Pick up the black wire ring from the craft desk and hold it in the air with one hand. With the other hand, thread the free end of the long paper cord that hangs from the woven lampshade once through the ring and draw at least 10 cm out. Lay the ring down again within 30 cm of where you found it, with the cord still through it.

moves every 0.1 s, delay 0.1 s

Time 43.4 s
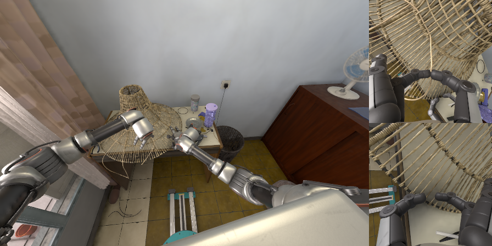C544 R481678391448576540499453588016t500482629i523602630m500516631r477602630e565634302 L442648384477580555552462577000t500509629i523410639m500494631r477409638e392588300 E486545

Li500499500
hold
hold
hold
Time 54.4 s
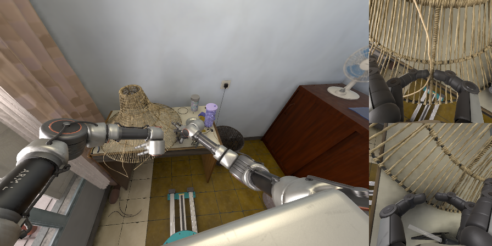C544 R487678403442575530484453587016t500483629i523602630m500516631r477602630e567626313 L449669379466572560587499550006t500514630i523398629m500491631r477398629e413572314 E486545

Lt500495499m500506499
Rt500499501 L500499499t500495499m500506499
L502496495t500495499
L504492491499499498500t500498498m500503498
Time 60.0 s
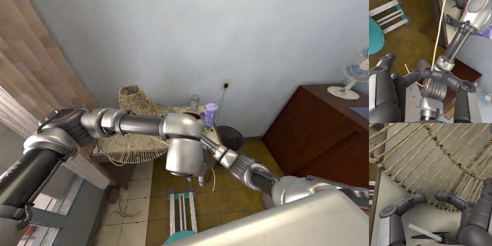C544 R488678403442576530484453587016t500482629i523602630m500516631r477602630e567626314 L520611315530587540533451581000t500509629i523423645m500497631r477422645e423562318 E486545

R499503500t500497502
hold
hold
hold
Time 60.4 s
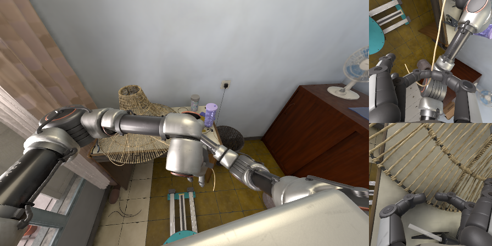C544 R488678403442576530484453587016t500482629i523602630m500516631r477602630e567626314 L520611316530587540533451581000t500509629i523423645m500497631r477422645e423562318 E486545

Rt500497503
hold
hold
R501489499 L499500501498499499500
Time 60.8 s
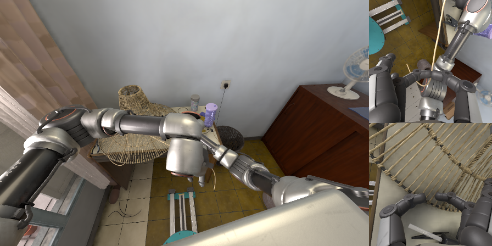C544 R488678403442576530484453587016t500482629i523602630m500516631r477602630e567626314 L520611316530587540533451581000t500509629i523423645m500497631r477422645e423562318 E486545

R505475499500500499500 L499500502496498499500
R515466499498499496500t500500499 L498500503496497499500
R525465499496498492500t500502498 L498500502496496499500
R532470499496496488500 L498500502495496498500
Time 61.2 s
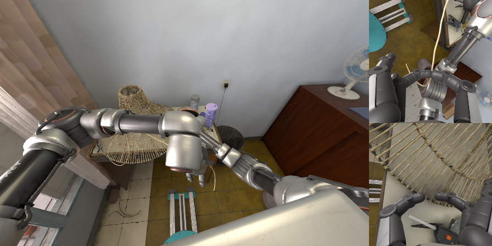C544 R491669402444578529482455587018t500480631i523602630m500516631r477602630e571625314 L519611316531588537530455584000t500509629i523423645m500497631r477422645e422563317 E486545

R535476499495495486500 L497500503494496498500e493500499
R536479500494495485500t500501499 L496500504494495498500
R535480501494496485500 L496500504494495498500
R535481500494496485500 L497500503494496498500
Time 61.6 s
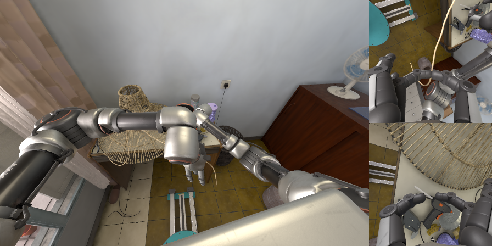C544 R506657401459589520469466589017t500482629i523602630m500516631r477602630e579618321 L518610317531590531523461589000t500509629i523423645m500497631r477422645e419563317 E486545

R536481499493495485500 L498500502494496499500
R536481500493495485500 L498500502495496499500
R535482500494495485500 L498500502495497499500
R532484500495496486500 L498500502496497498500
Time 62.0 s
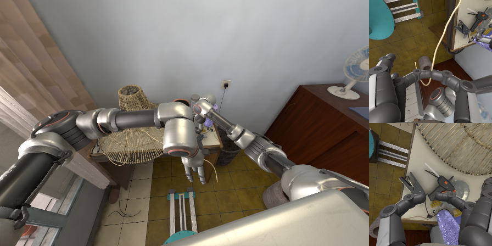C544 R520650401476596511459479589016t500482629i523602630m500516631r477602630e584610327 L517610318531592526517468593000t500509629i523423645m500497631r477422645e417565316 E486545

R529485500495497488500e506481511 L498500502496497498500
R524487500495497490500 L498500502497498499500
R518490500496498492500 L498500501498498500500
R510495500498498495500 L499500500498499500500
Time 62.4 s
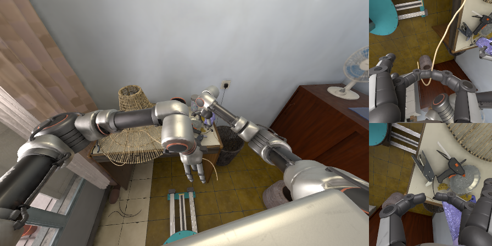C544 R533644400494600503451495587016t500482629i523602630m500516631r477602630e587603332 L516611319532592521512474596000t500509629i523423645m500497631r477422645e416567316 E486545

hold
hold
hold
hold
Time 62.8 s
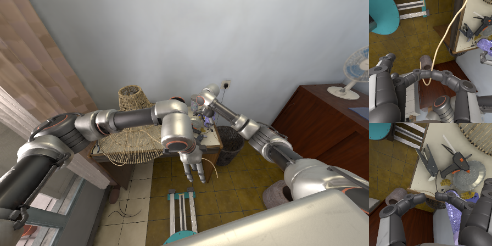C544 R537642400500600500449500586016t500482629i523602630m500516631r477602630e587601332 L516611319532593520511476596000t500509629i523423645m500497631r477422645e415568316 E486545

hold
hold
Re504496502
Re510489504
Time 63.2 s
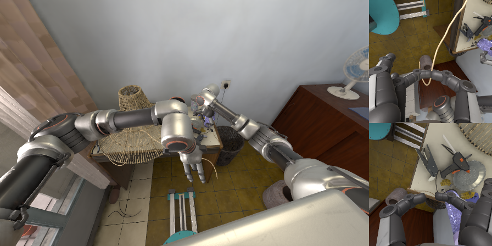C544 R537642400500600500449500586016t500482629i523602630m500516631r477602630e587601333 L516611319532593520511476596000t500509629i523423645m500497631r477422645e415568316 E486545

Re513484506
Re512483506
hold
hold
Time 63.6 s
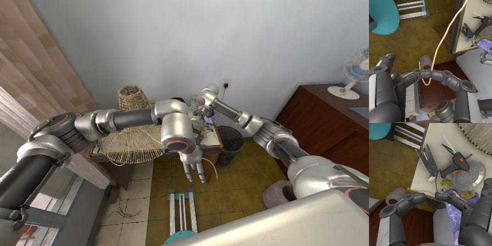C544 R537642400500600500449500586016t500482629i523602630m500516631r477602630e591595335 L516611319532593520511476596000t500509629i523423645m500497631r477422645e415568316 E486545

hold
R500500500
hold
hold
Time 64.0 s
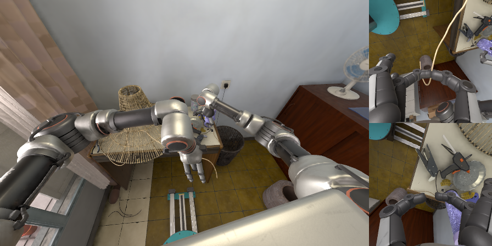C544 R537642400500600500449500586016t500482629i523602630m500516631r477602630e592595335 L516611319532593520511476596000t500509629i523423645m500497631r477422645e415568316 E486545

B505499502
B513498505
L500501502 B524496510
B534494514
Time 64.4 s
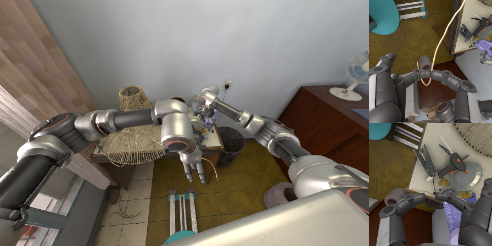C544 R537641401500600500449500586016t500482629i523602630m500516631r477602630e592595335 L516610319532593520511475596000t500509629i523423645m500497631r477422645e415568316 E486545

B543492517
B550491520
B556489522
B559486524
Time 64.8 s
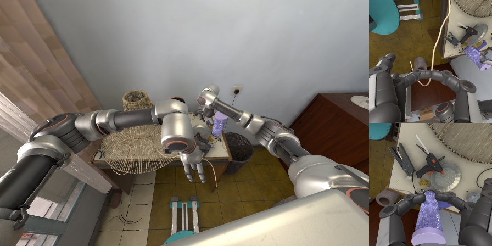C544 R537642400500600500449500586016t500482629i523602630m500516631r477602630e592595331 L516611319532593520511476596000t500509629i523423645m500497631r477422645e416568313 E486545

B561485526
B561485526
B560484525
B557483524
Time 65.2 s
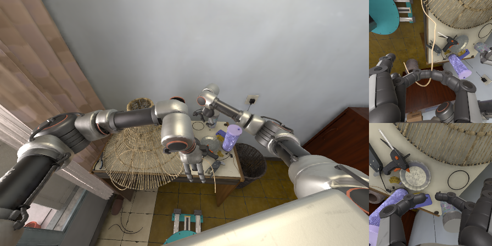C544 R537642400500600500449500586016t500482629i523602630m500516631r477602630e591595335 L516611319532593520511476596000t500509629i523423645m500497631r477422645e415568315 E486545

B552483523
B546484521
B539486518
B531488514
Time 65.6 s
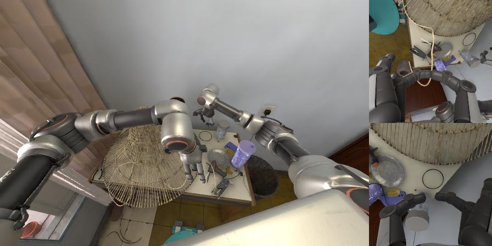C545 R537642400500600500449500586016t500482629i523602630m500516631r477602630e592595331 L516611319532593520511476596000t500509629i523423645m500497631r477422645e415568313 E486545

B522491510
B514494506
hold
hold
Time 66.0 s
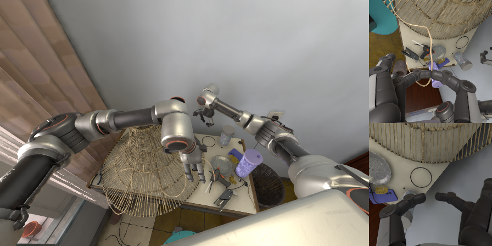C545 R537642400500600500449500586016t500482629i523602630m500516631r477602630e591595334 L516611319532593519511476596000t500509629i523423645m500497631r477422645e415568315 E486545

hold
hold
hold
hold
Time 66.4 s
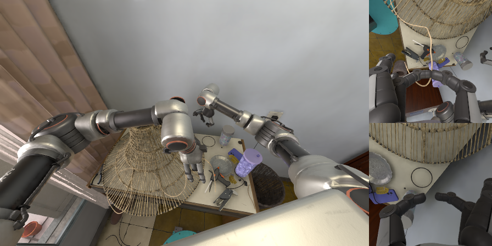C544 R537642400500600500449500586016t500482629i523602630m500516631r477602630e592595335 L516611319532593520511476596000t500509629i523423645m500497631r477422645e416568316 E486545

hold
hold
hold
hold
